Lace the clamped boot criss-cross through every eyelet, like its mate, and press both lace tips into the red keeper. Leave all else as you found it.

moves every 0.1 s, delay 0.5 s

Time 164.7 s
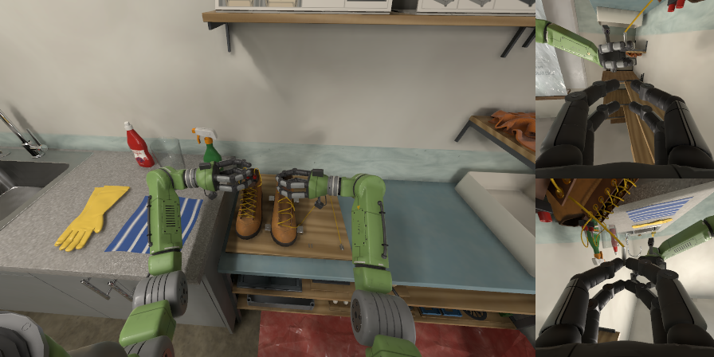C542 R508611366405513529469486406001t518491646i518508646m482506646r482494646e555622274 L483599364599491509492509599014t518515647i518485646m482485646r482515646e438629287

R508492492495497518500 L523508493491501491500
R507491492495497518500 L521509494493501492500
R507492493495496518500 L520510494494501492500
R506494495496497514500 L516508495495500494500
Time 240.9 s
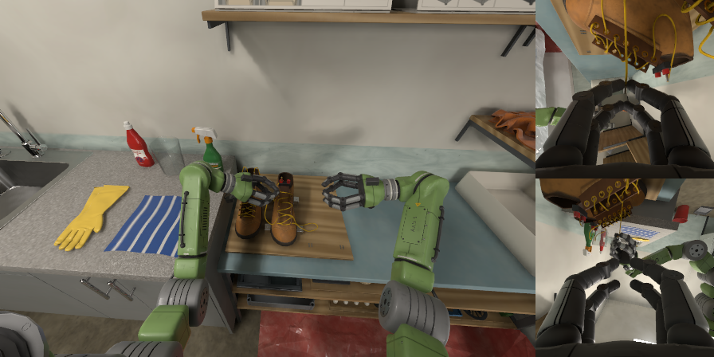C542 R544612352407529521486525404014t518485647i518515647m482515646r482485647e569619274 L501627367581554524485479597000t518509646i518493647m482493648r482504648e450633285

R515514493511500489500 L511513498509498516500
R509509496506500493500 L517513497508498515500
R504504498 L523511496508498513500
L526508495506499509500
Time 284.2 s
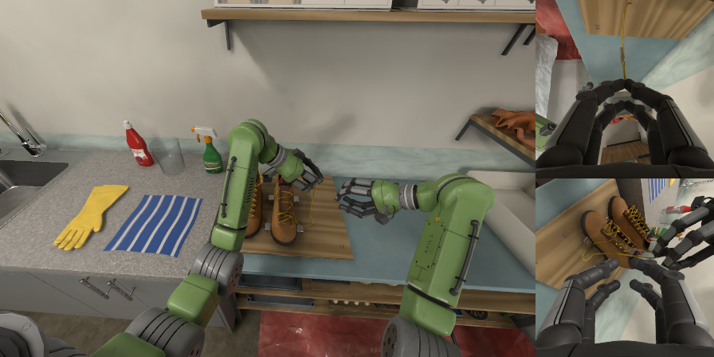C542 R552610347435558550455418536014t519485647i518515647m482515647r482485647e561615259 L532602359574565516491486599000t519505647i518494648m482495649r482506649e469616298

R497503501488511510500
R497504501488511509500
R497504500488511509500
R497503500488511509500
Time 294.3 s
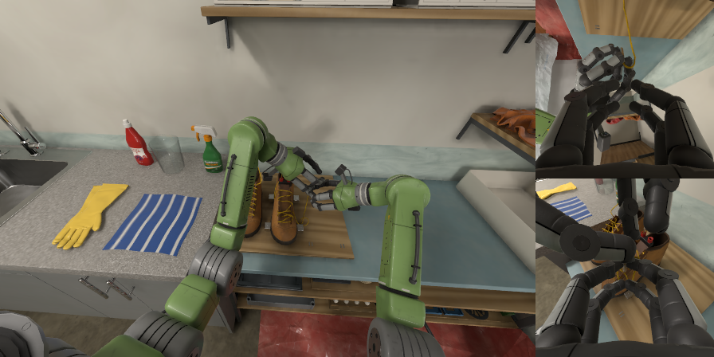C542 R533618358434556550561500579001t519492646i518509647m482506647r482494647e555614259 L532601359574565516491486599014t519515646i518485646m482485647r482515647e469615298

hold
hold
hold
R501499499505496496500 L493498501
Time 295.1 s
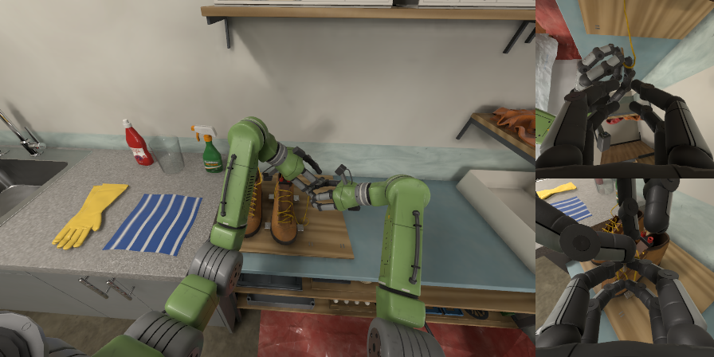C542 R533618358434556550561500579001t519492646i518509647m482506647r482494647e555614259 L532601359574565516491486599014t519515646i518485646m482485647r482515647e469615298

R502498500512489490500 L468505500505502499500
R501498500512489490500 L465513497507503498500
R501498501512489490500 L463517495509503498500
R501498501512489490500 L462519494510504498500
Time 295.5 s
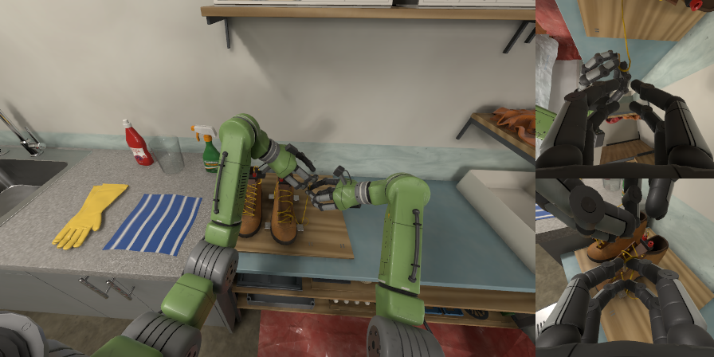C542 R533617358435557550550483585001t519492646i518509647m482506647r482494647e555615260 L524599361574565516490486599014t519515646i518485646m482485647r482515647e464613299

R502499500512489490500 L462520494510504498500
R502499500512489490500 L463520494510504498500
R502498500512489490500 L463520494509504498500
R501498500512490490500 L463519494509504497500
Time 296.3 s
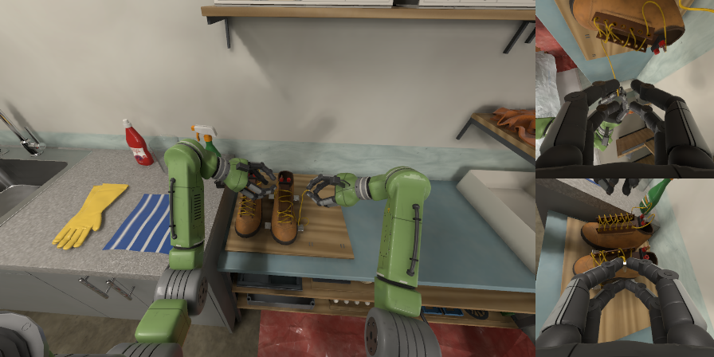C542 R534616360436559549510443581001t519492646i518509647m482506647r482494647e556616264 L493610359579555525497463593014t519515646i518485646m482485647r482515647e446629287

R502499500512489490500 L476513496507503499500
R502498501512489490500 L487508497
R501498501512489490500
R502498500512489490500 L501500499500500500500
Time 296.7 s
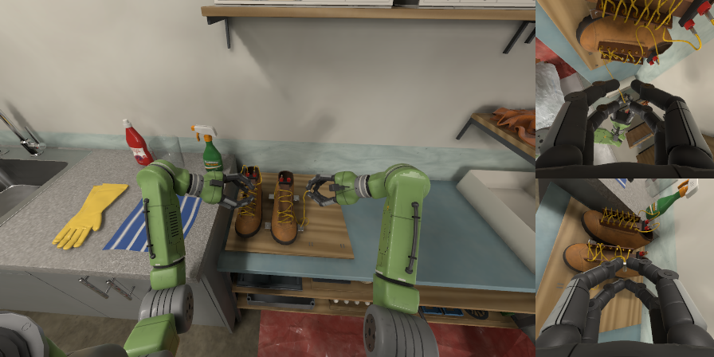C542 R534615360437560550488429570001t519492646i518509647m482506647r482494647e556617265 L477618357583548528500450587014t519515646i518485646m482485647r482515647e439635279

R502499500512489490500
R501498500512489490500
R501498500512490490500
R501499500512490490500
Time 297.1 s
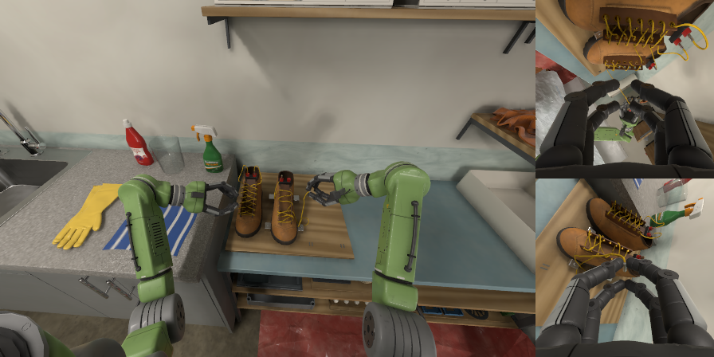C542 R534614361438561550466422553001t519492646i518509647m482506647r482494647e557618267 L468622356585544529501444583014t519515646i518485646m482485647r482515647e437636277

R501498501512489490500
R502498501512489490500
R502498500511490491500
R502499499507493494500
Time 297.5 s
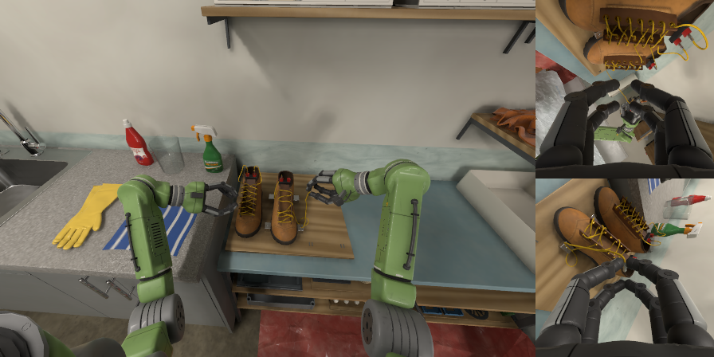C542 R534613362439561551447421531001t519492646i518509647m482506647r482494647e557619268 L468622356585544529501444583014t519515646i518485646m482485647r482515647e437636277

R501500499
hold
hold
hold
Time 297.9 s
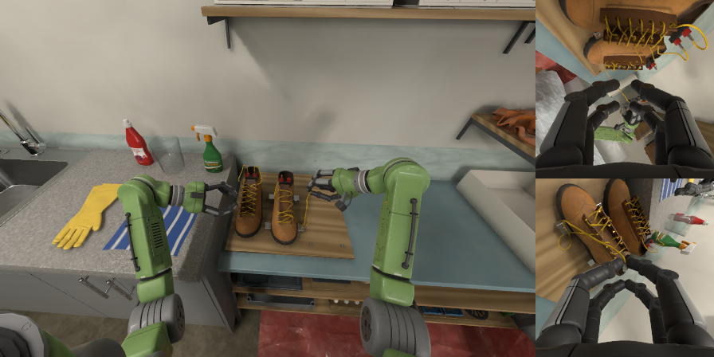C542 R534613362440561552432427508001t519492646i518509647m482506647r482494647e557620269 L468622356585544529501444583014t519515646i518485646m482485647r482515647e437636277

hold
hold
hold
hold
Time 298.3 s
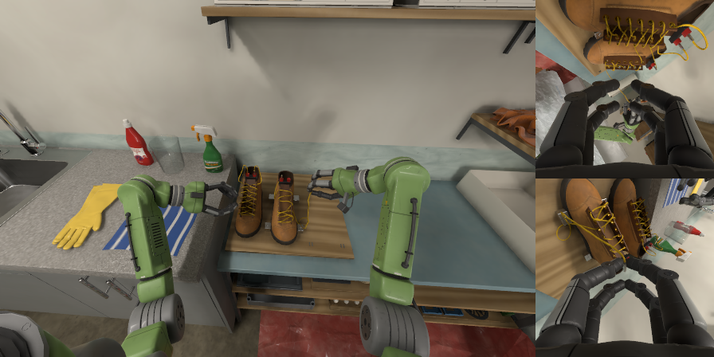C542 R534612362440561552429429502001t519492646i518509647m482506647r482494647e557620270 L468622356585544529501444583014t519515646i518485646m482485647r482515647e437636277

R501500499505496496500
R501499500510491492500
R501499500512488490500
R501500499511488489500
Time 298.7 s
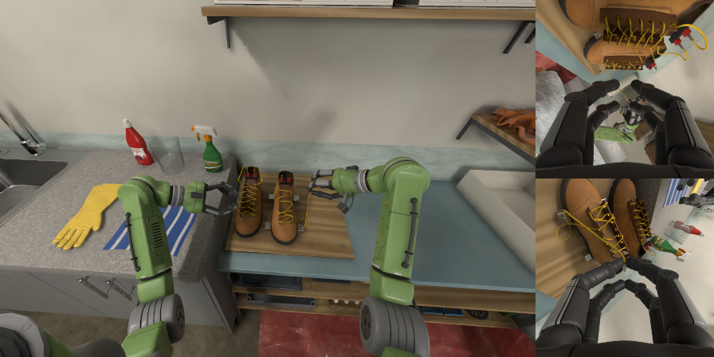C542 R534612362440561552429429503001t519492646i518509647m482506647r482494647e557620270 L468622356585544529501444583014t519515646i518485646m482485647r482515647e437636277

R500500499511489489500
R499499499511488490500
R499500498510488490500
R499500498510488489500
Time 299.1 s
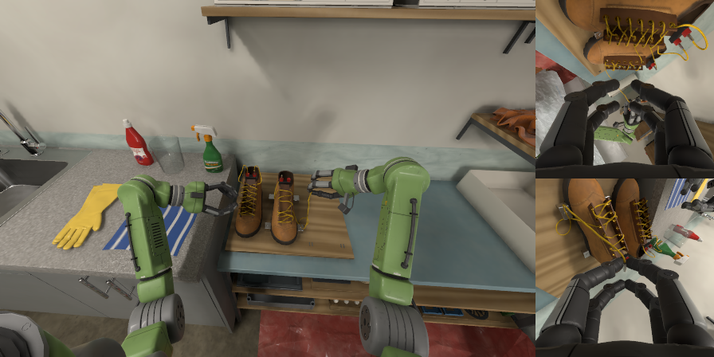C542 R534612363441561552424435490001t519492646i518509647m482506647r482494647e557621270 L468622356585544529501444583014t519515646i518485646m482485647r482515647e437636277

R499501497510488489500
R499501497510488489500
R498501497509488489500
R498502497509487489500
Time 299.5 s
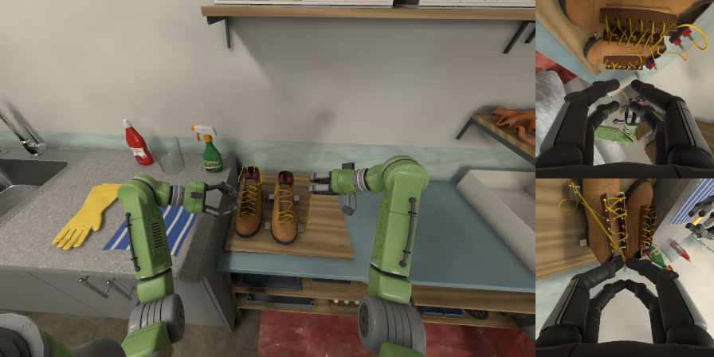C542 R534612363441562552419451467001t519492646i518509647m482506647r482494647e557621272 L468622356585544529501444583014t519515646i518485646m482485647r482515647e437636277

R498502497509487489500
R498501498510488489500
R498501498510488489500
R498501497509488489500
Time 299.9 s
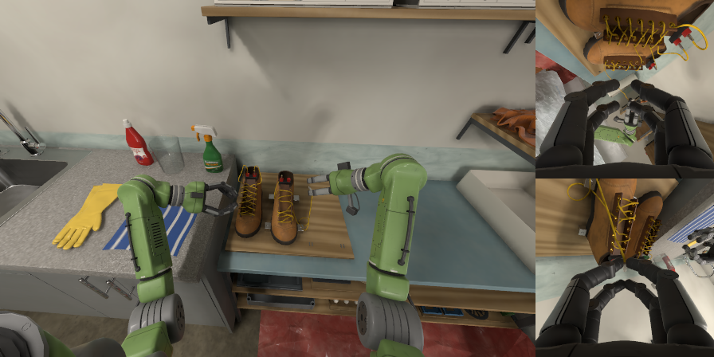C542 R533612362443564551420471447001t519492646i518509647m482506647r482494647e557622273 L468622356585544529501444583014t519515646i518485646m482485647r482515647e437636277

R498501497509488489500
R498501497509487489500
R498502497509487489500
R498502497510488489500
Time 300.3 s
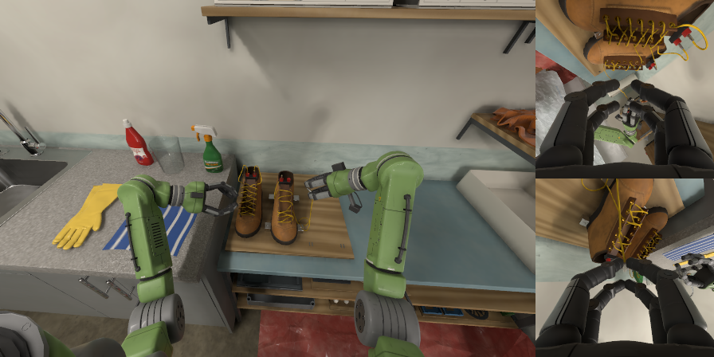C542 R531613361444567549429493430001t519492646i518509647m482506647r482494647e556622274 L468622356585544529501444583014t519515646i518485646m482485647r482515647e437636277

R499501497510488489500
R498501497509488489500
R498501497509488489500
R498501497509487489500
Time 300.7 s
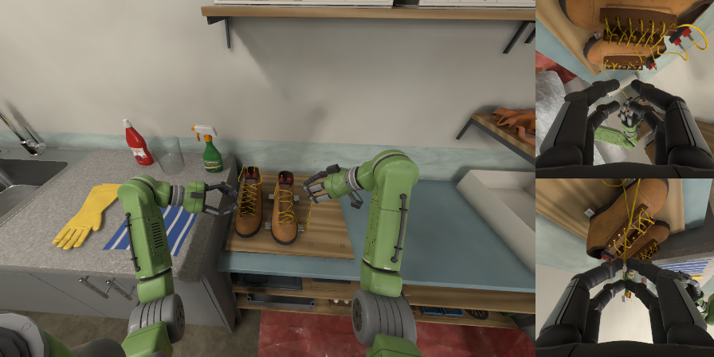C542 R530613360447570548444514418001t519492646i518509647m482506647r482494647e555623275 L468622356585544529501444583014t519515646i518485646m482485647r482515647e437636277

R498501497510487489500
R498502497510488489500
R498502496509488489500
R498501497508489490500
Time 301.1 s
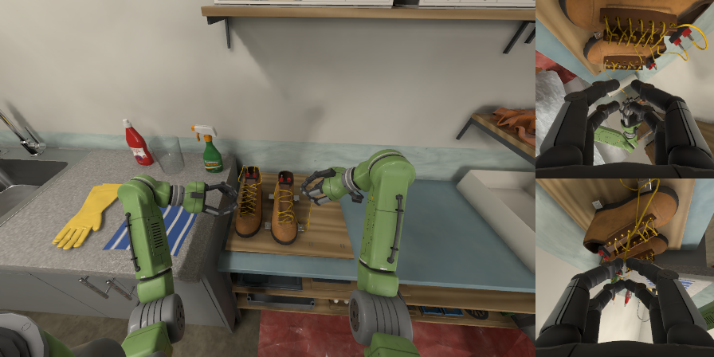C542 R529614360450572549463533413001t519492646i518509647m482506647r482494647e554624275 L468622356585544529501444583014t519515646i518485646m482485647r482515647e437636277

R499500498506493494500
hold
hold
hold
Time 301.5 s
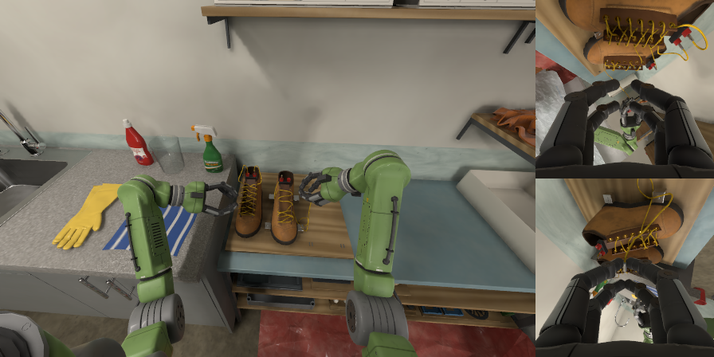C542 R528615359453573550487550414001t519492646i518509647m482506647r482494647e552626275 L468622356585544529501444583014t519515646i518485646m482485647r482515647e437636277

hold
hold
hold
R506502508500500499500e498494504 Le499494496
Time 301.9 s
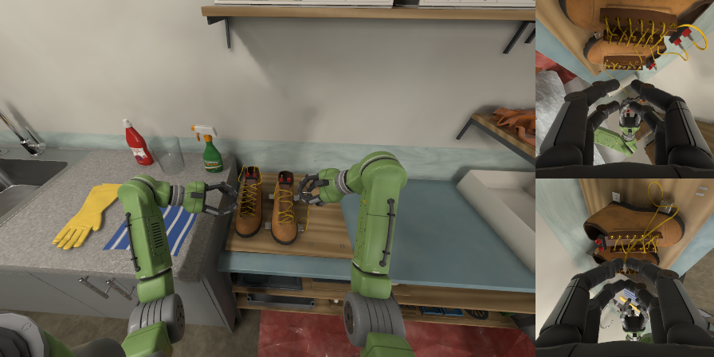C542 R527615359454573551498556417001t519492646i518509647m482506647r482494647e552626275 L468622356585544529501444583014t519515646i518485646m482485647r482515647e437636277

R512504518500501497500t500508496i500487494m500486493r500514493e500491510
R518507529500503496500t500509496i500486494m500485493r500515493e502492519
R521511536500504496500i500485494
R516516536500504495500
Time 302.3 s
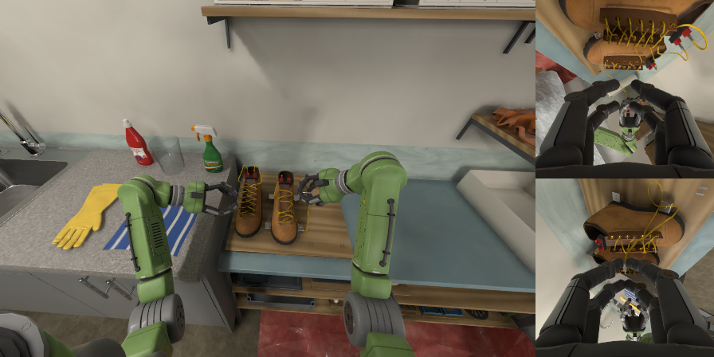C542 R527615359454573551498556417001t519492646i518509647m482506647r482494647e552626275 L468622356585544529501444583014t519515646i518485646m482485647r482515647e437636277

R506523528501504494500
R490527509501504495500
R478527492501503496500
R472525482501502497500
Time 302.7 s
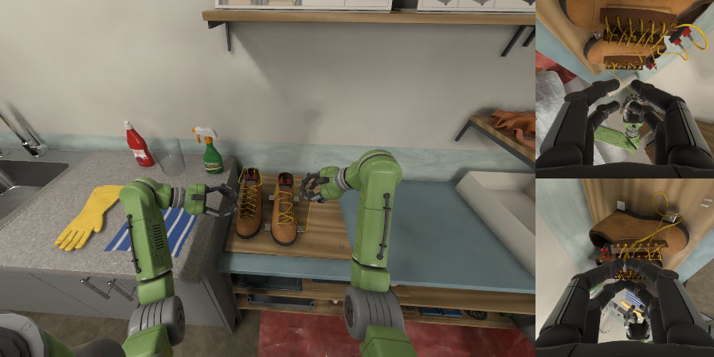C542 R534619370459576551498555417000t519492646i518509647m482505647r482494647e554624282 L468623356585544529501444583014t519515646i518485646m482485647r482515647e437636277

R472523482501502498500
R473519486
R474514491500501499500
R475509495
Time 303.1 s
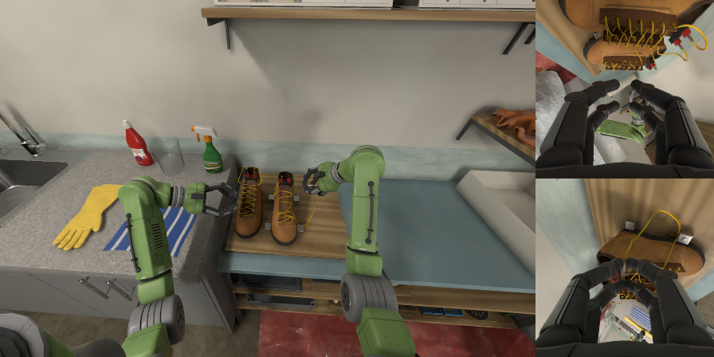C542 R532628377466578552498555417000t519492646i518508647m482505647r482494647e550627281 L468623356585544529501444583014t519515646i518485646m482485647r482515647e437636276

R477507497
R485509498
R493513498
R498514499
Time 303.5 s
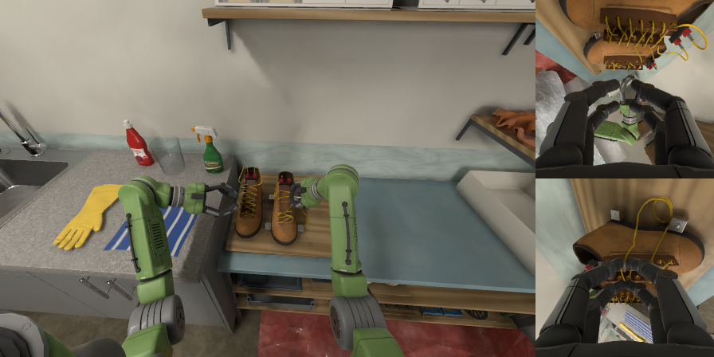C542 R519637371470579554498556417000t519492646i518508647m482505647r482494647e544633274 L468623356585544529501444583014t519515646i518485646m482485647r482515647e437636277

R501513499
R501508499
hold
R501501499
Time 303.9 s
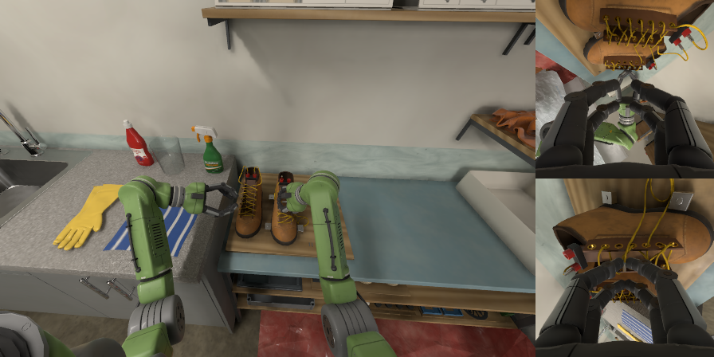C542 R512640370471579554498556417000t519492646i518508647m482505647r482494647e542635273 L468623356585544529501444583014t519515646i518485646m482485647r482515647e437636276

hold
R502500499
hold
hold
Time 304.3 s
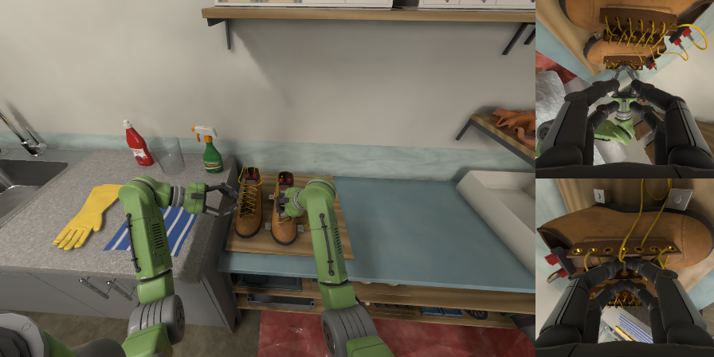C542 R511645370470579554498556417000t519492646i518508647m482505647r482494647e541636271 L468623356585544529501444583014t519515646i518485646m482485647r482515647e437636276

hold
hold
hold
R500500499
hold
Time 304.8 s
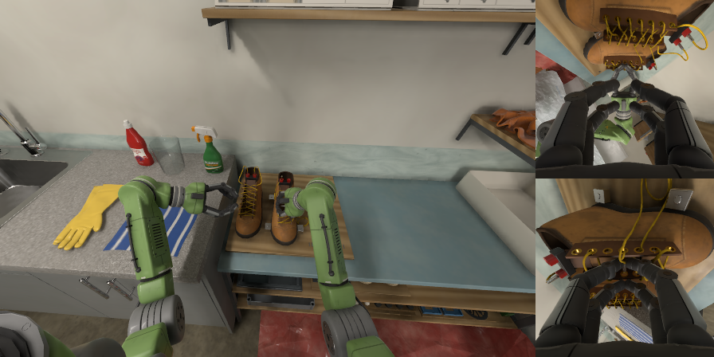C542 R511645370470579554498556417000t519492646i518508647m482505647r482494647e542636271 L468623356585544529501444583014t519515646i518485646m482485647r482515647e437636277

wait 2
R499500499
R496500499500499501500
R495500499500498502500
R495501500500498503500
R496502500
R496502500500499500500
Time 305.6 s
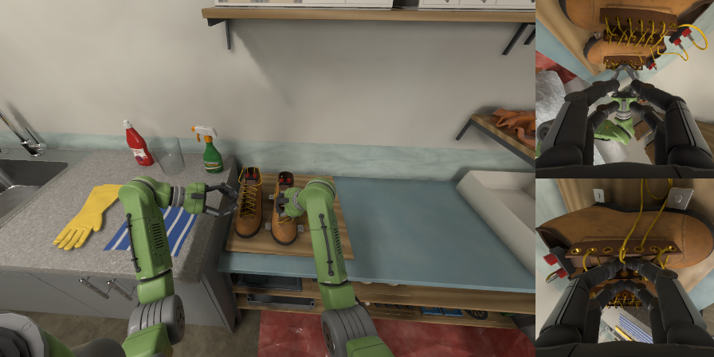C542 R511645370470579554498556417000t519492646i518508647m482505647r482494647e541636271 L468623356585544529501444583014t519515646i518485646m482485647r482515647e437636277

R496502500
R496502500
hold
hold
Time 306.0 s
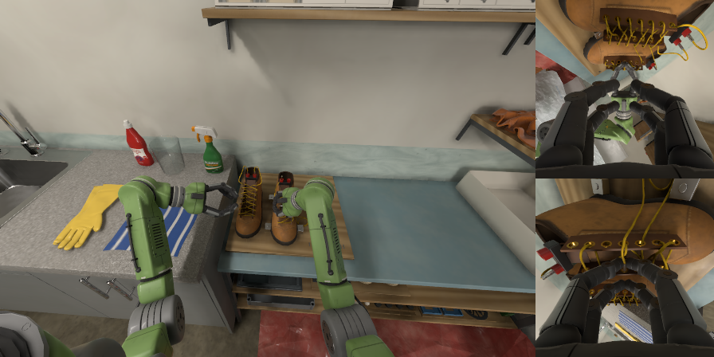C542 R508645370467578553498556417000t519492646i518508647m482505647r482494647e541636272 L468623356585544529501444583014t519515646i518485646m482485647r482515647e437636276

Rt500508496i500488494m500487494r500513494
hold
hold
R500500499t500507497i500490495m500489495r500511495
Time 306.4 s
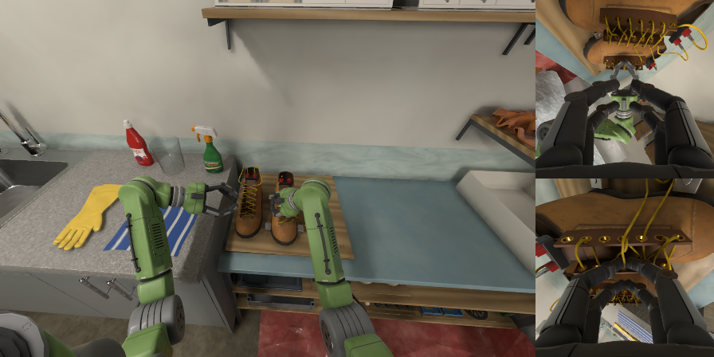C542 R507646371467578553499556417000t519492646i518508647m482505647r482494647e541636272 L468623356585544529501444583014t519515646i518485646m482485647r482515647e437636277

Rt500501499i500496498m500497498r500503498
Rt500495500i500504499m500506499r500494499
Rt500493500i500506500m500509500r500491500
Rt500494500i500507500
Rt500495501i500506502
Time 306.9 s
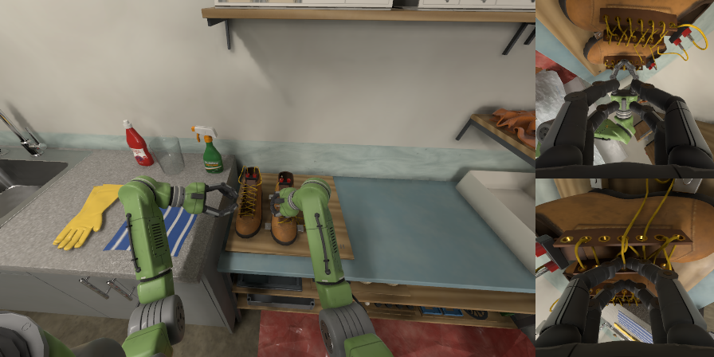C542 R506646371467578553499556417001t519492646i518509646m482505647r482494647e540636272 L468623356585544529501444583014t519515646i518485646m482485647r482515647e437636276

Rt499496501i500505501
Ri500505501
Ri500504501
hold
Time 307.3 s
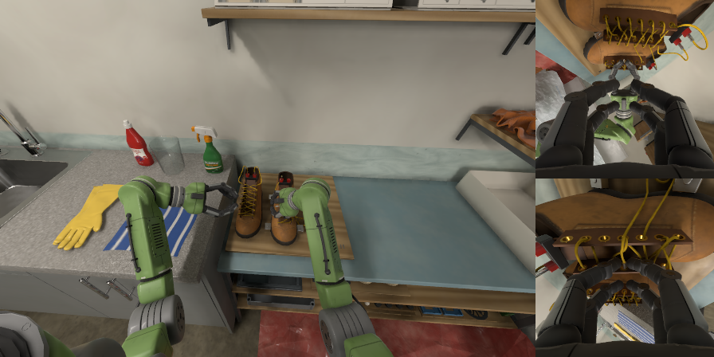C542 R506646371467578553499556417010t519486646i518512646m482513647r482487646e540636272 L468623356585544529501444583014t519515646i518485646m482485647r482515647e437636277

hold
R501498497
R502496496
R501492493500502497500t500499501i500501501
R499489491500504493500t500501501
R497489492500507489500t500502500i500498500
R494492494500509486500t500502499
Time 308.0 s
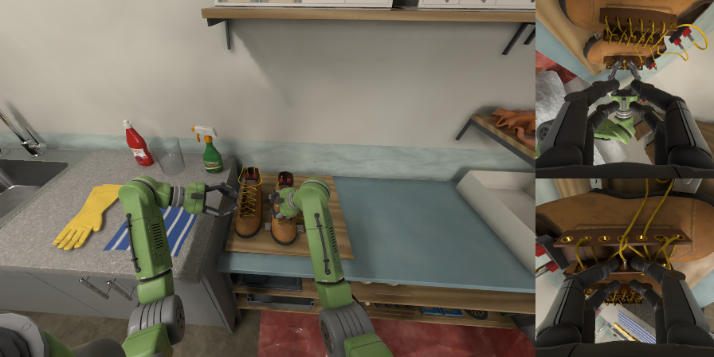C542 R506646370467578553499556417017t518484646i518516647m482515647r482485647e540636272 L468623356585544529501444583014t519515646i518485646m482485647r482515647e437636276

R491496496500510485500i500498499
R489500499500511485500
R488502501500511485500
R488504501500510485500
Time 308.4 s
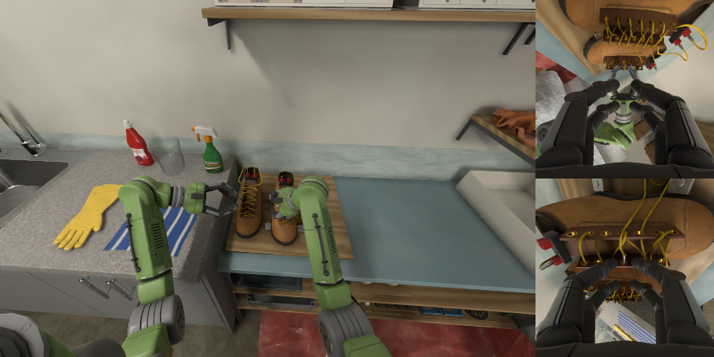C542 R506642368475580554499556417018t518483648i518518647m482515647r482485647e538635272 L468623356585544529501444583014t519515646i518485646m482485647r482515647e437636277

R490507503501508487500
R494510505501506491500
R499512507500504495500
R502513507
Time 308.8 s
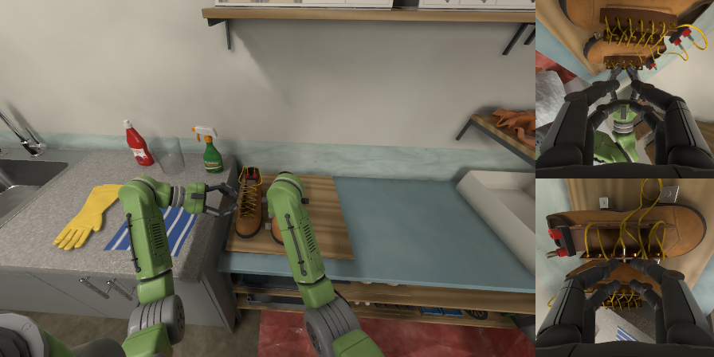C542 R503641368501583555499555417014t518485646i518515647m482515647r482485647e528631274 L468623356585544529501444583014t519515646i518485646m482485647r482515647e437636277

R505511505
R506507503
R504504501
hold
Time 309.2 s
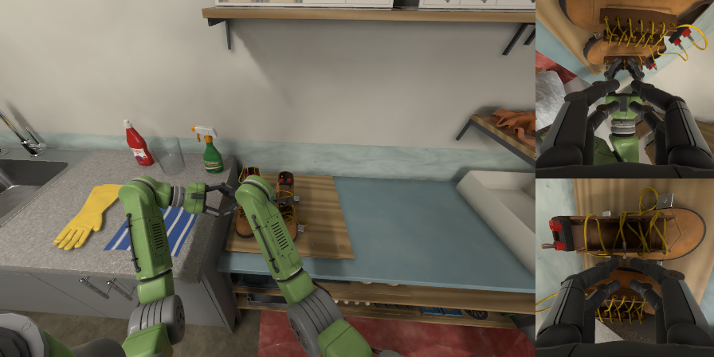C542 R500644370521581554499556417014t518485646i518515647m482515647r482485647e523629277 L468623356585544529501444583014t519515646i518485646m482485647r482515647e437636276

hold
hold
hold
hold
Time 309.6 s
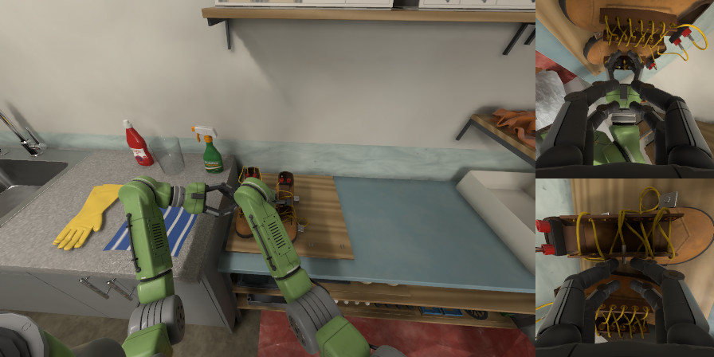C542 R501648372522581554499556417014t518485646i518515646m482515647r482485647e523630277 L468623356585544529501444583014t519515646i518485646m482485647r482515647e437636276

hold
R502500499
hold
R503500499
Ri500500501
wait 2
Rt500505500i500494500m500494500r500505500
hold
Rt500505500i500493499m500494500r500505500
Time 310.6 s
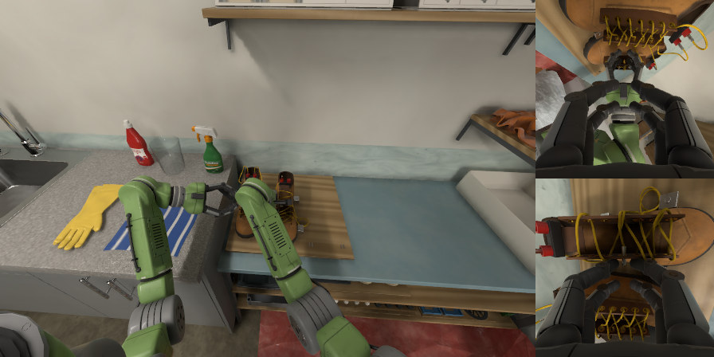C542 R501648372522581554499556417014t518485646i518515647m482515647r482485647e524630277 L468623356585544529501444583014t519515646i518485646m482485647r482515647e437636276

Rt500505500i500493499m500494499r500506499
Rt500505500i500493499m500494499
Rt501500500i500498499m500494500r500505500
Rt500499499m500495500r500505500
Rm500494500
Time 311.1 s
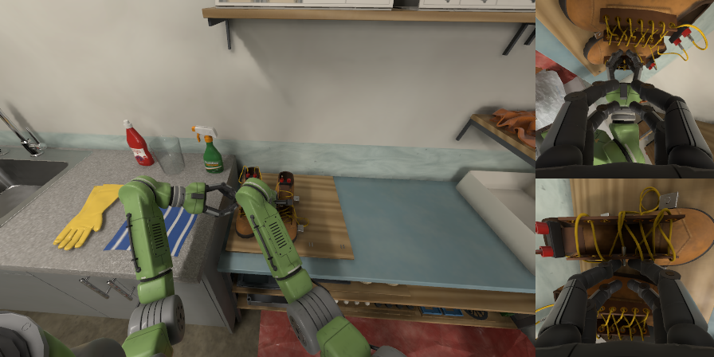C542 R501648372522581554499556417005t518490646i518511647m482509647r482489647e524630277 L468623356585544529501444583014t519515646i518485646m482485647r482515647e437636276

Rr500507499
Rt500503499i500496498m500494497r500506497
Rt500506498i500491497m500489494r500511495
Rt500508497i500488495m500486492r500513493
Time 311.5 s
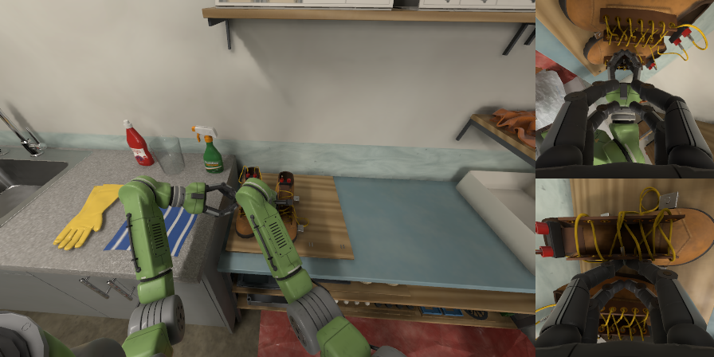C542 R501648372522581554499556417004t519490647i518510647m482506648r482492648e524630277 L468623356585544529501444583014t519515646i518485646m482485647r482515647e437636276

R500499499500499501500
R497498499501498503500
R495498499501497505500t500505498i500491496m500489495r500511495
R494498498500497505500t500503499i500494498m500492497r500508497
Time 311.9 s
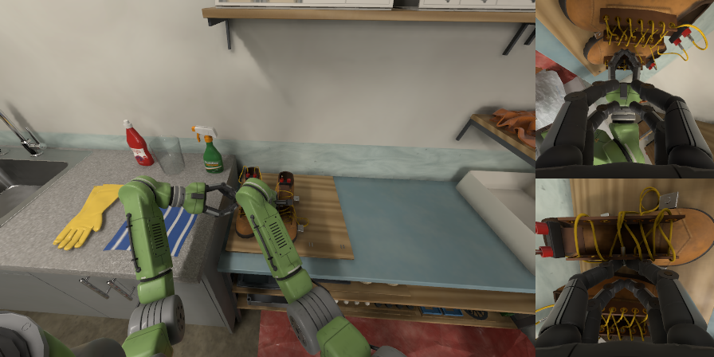C542 R501649372522581554499556417002t518491646i518509647m482505648r482493648e524630277 L468623356585544529501444583014t519515646i518485646m482485647r482515647e437636276

R494498498500497505500i500495498r500507497
R495498498500497505500
R497497498500497506500m500492496
R498495496499497507500
